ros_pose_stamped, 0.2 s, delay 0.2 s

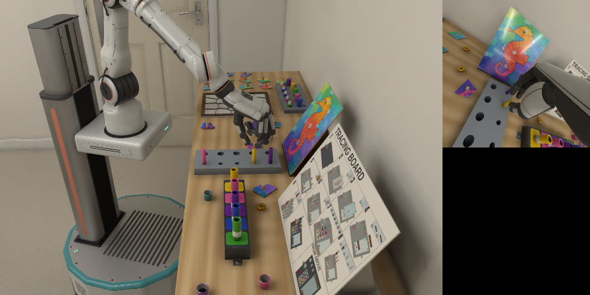R 606 -125 116, 5 1 -100, 99 16 5, 19, tips 21 47 176, 33 87 178, 8 87 178, -14 57 94, -30 55 84. Base. Camera 834 -1225 766, -25 82 -52, 96 28 -2
pose: {position: {x: 0.6064, y: -0.1248, z: 0.1159}, orientation: {x: 0.649, y: 0.760, z: 0.017, w: 0.015}}
gripper: {position: 0.0193}
thumb: {thumb_x: 0.0209, thumb_y: 0.0466, thumb_z: 0.1764}
index: {index_x: 0.0332, index_y: 0.0870, index_z: 0.1781}
middle: {middle_x: 0.0085, middle_y: 0.0874, middle_z: 0.1775}
ring: {ring_x: -0.0138, ring_y: 0.0572, ring_z: 0.0939}
little: {little_x: -0.0299, little_y: 0.0549, little_z: 0.0844}
base: {forward: 0.0000, left: 0.0000, turn_left: 0.000}

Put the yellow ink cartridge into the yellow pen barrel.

pose: {position: {x: 0.6066, y: -0.1250, z: 0.1135}, orientation: {x: 0.649, y: 0.761, z: 0.019, w: 0.014}}
gripper: {position: 0.0199}
thumb: {thumb_x: 0.0210, thumb_y: 0.0471, thumb_z: 0.1765}
index: {index_x: 0.0332, index_y: 0.0869, index_z: 0.1781}
middle: {middle_x: 0.0085, middle_y: 0.0876, middle_z: 0.1776}
ring: {ring_x: -0.0139, ring_y: 0.0571, ring_z: 0.0932}
little: {little_x: -0.0298, little_y: 0.0552, little_z: 0.0843}
